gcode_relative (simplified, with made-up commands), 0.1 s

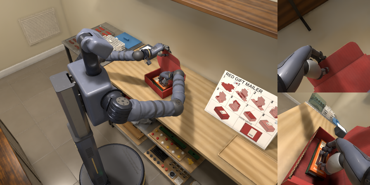R 557 105 860, -1 21 -98, -3 98 21, 23, tips 15 28 124, 23 66 126, 6 66 125, -10 40 66, -22 39 60. L 636 166 1059, 78 -11 -62, -61 9 -79, 7, tips 15 -35 124, 25 -61 127, 6 -54 125, -10 -40 65, -21 -40 58. Base. Camera -174 -882 1975, 34 63 -70, 86 -51 -5

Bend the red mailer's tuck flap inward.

T1 G91 G1 X0.0 Y0.0 Z0.0 A0.0 B0.0 C0.0 S28.9
T2 G91 G1 X-2.3 Y-0.7 Z-0.4 A-0.5 B-3.6 C0.3 S0.0
